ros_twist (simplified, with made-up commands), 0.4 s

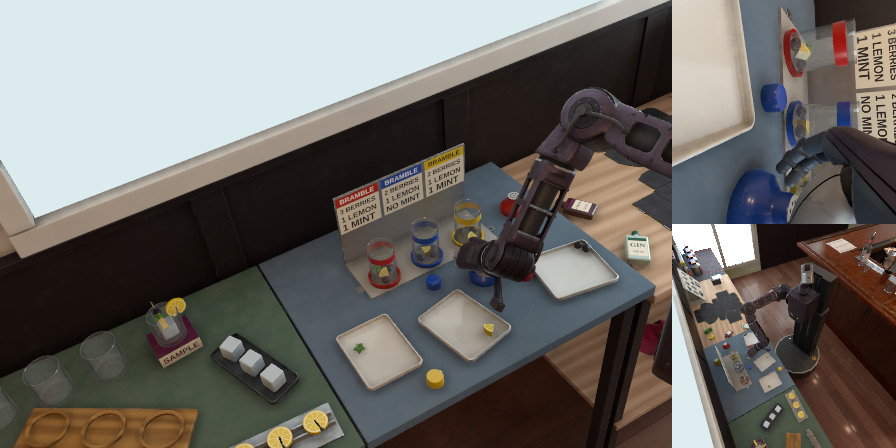R 519 -97 29, 14 -58 -80, 97 24 -1, 48, tips 13 9 105, 20 73 106, 6 68 105, -8 34 55, -18 33 50. Base. Camera -58 633 966, 63 -44 -64, -66 -74 -14

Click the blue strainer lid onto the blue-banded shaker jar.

twist: {linear: {x: -0.002, y: -0.002, z: 0.032}, angular: {x: 0.58, y: 0.17, z: 0.10}}
gripper: {position: 0.038}
thumb: {thumb_x: 0.000, thumb_y: 0.007, thumb_z: -0.002}
index: {index_x: 0.000, index_y: -0.011, index_z: -0.001}
middle: {middle_x: 0.000, middle_y: -0.007, middle_z: -0.002}
ring: {ring_x: 0.000, ring_y: 0.000, ring_z: 0.000}
little: {little_x: 0.000, little_y: 0.000, little_z: 0.000}
cmd_vel: {linear: {x: 0.000, y: 0.000}, angular: {z: 0.000}}
